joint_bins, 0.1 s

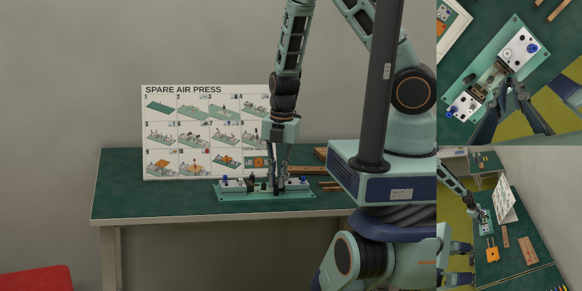R joints -64 34 -22 134 41 18 36, 275 236 58, 1 0 -100, -50 -86 0, 14. Torso joints 357. Base. Camera -1107 630 649, 93 -15 -33, -15 -99 3

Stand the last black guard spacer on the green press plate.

128 128 128 128 128 128 128 46 128 128 128 128
